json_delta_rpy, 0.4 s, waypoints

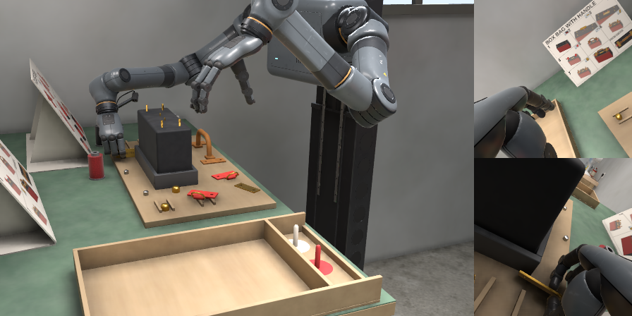R 608 -220 17, -11 1 -99, 42 91 -4, 0, tips 18 33 106, 25 54 107, 6 44 66, -13 41 59. L 616 328 291, 0 0 -100, -99 17 0, 96, tips 17 13 122, 29 -106 123, 6 -107 125, -18 -107 121. Base. Camera 1210 1171 519, -57 -76 -32, -80 59 1

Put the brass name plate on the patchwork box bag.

{"right": {"position": {"x": 14.8, "y": -6.0, "z": 0.0}, "rotation": {"roll": -0.1, "pitch": -0.1, "yaw": -0.5}, "thumb": {"thumb_x": 0.0, "thumb_y": 2.1, "thumb_z": -0.6}, "index": {"index_x": 0.0, "index_y": -2.5, "index_z": -0.9}, "middle": {"middle_x": 0.0, "middle_y": 0.8, "middle_z": -0.6}, "ring": {"ring_x": 0.1, "ring_y": 0.5, "ring_z": -0.5}}, "left": {"position": {"x": -0.1, "y": -0.3, "z": 0.0}, "rotation": {"roll": -0.1, "pitch": 0.0, "yaw": -0.1}}, "base": {"forward": 0.1, "left": 0.0, "turn_left": 0.0}}
